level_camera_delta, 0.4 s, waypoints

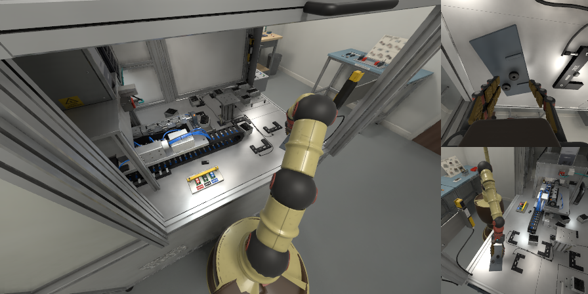R 513 744 746, 37 89 25, -58 1 82, 71. Base. Camera 800, 0 76 66, 100 0 0

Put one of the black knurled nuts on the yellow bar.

R503519501500500500467 B500500500
